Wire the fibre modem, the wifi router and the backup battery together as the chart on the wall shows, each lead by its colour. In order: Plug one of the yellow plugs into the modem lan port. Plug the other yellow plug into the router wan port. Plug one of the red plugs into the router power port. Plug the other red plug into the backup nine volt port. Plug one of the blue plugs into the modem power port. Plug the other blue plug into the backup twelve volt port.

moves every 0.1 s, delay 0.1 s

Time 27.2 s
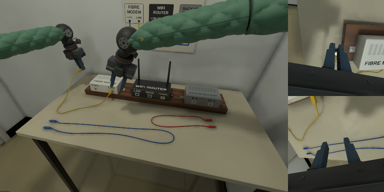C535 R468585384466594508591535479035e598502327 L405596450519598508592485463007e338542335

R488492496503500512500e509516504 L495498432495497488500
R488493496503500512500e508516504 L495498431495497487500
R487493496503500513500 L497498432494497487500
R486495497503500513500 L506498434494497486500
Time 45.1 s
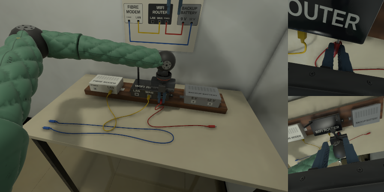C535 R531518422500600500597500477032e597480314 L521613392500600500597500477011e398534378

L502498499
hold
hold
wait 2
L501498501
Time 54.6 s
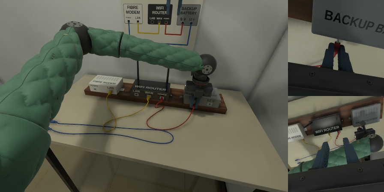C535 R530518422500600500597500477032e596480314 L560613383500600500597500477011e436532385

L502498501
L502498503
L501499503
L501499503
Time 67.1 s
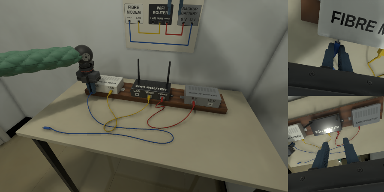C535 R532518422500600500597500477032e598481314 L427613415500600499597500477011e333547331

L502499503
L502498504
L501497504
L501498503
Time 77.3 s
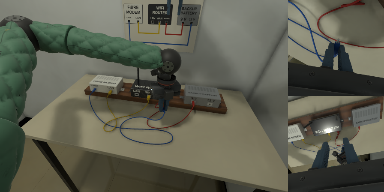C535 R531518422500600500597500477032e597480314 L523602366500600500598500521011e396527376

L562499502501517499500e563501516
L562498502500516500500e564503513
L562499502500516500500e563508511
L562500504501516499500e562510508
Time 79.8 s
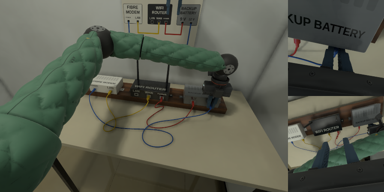C535 R530518422500600500597500477032e596480314 L580613382499600499597500477011e456536385

L502498507
L502498508502500499500
L502498507
L502498507
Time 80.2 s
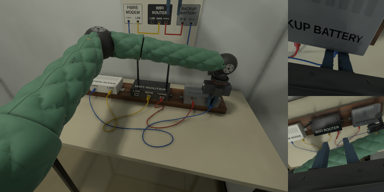C535 R530518422500600500597500477032e596480314 L580613384499600499597500477011e456536385

L500499499500500500500
L500498499501500499500
hold
L500498499501500500500
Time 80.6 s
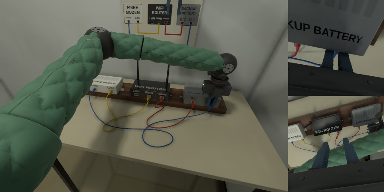C535 R530518422500600500597500477032e596480314 L580613384500600499597500477011e456537385

hold
hold
L500497499501500500500
L500497498
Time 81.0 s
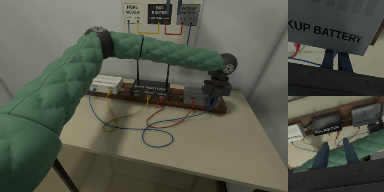C535 R530518422500600500597500477032e596480314 L580613383500600500597500477011e456536385

hold
hold
L500498499
hold
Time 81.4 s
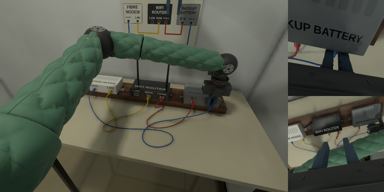C535 R530518422500600500597500477032e596480314 L580613383500600500597500477011e456536385

hold
hold
L500498498500500500521
hold
hold
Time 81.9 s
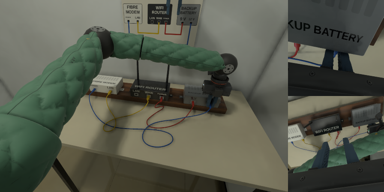C535 R530518422500600500597500477032e596480314 L580613383500600500597500476011e456536385

hold
L500498499
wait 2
L501499499
hold
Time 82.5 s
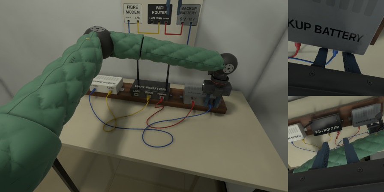C535 R530518422500600500597500477032e596480314 L580613383500600500597500477032e456536385

hold
hold
L499488494500500500518
L497476488
L493464480
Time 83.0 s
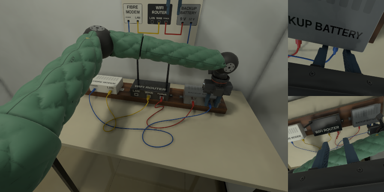C535 R530518422500600500597500477032e596480314 L580610382500600500597500477044e455535385

L489458472e492480497
L486455466e489477496
L484457464e488479496
L483460464e488482496
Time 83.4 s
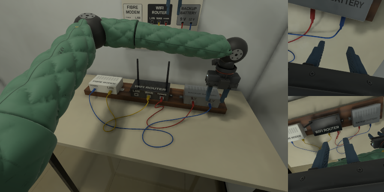C535 R530518422500600500597500477032e596480314 L575593371500600500597500476050e451526383

L483461464e488483496
L484465467e489485496
L486471472e493487496
L490479479e495493498
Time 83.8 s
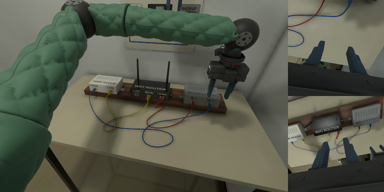C535 R530518422500600500597500477032e596480314 L568578357501600501597500476050e445516381

L494483484
L497491491
hold
hold
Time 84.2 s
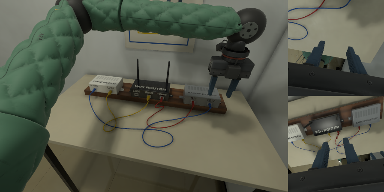C535 R530518422500600500597500477032e596480314 L565573352500600500597500476050e443512380

hold
hold
hold
hold
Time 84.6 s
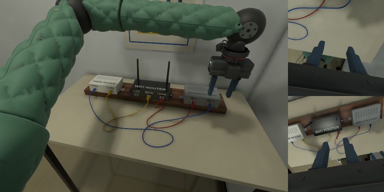C535 R530518422500600500597500477032e596480314 L565573352500600500597500476050e443512380

hold
hold
hold
hold
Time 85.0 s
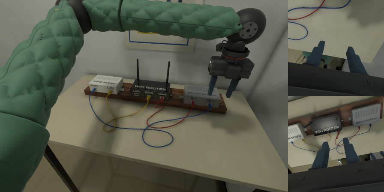C535 R530518422500600500597500477032e596480314 L565573352500600500597500476050e443512380

done
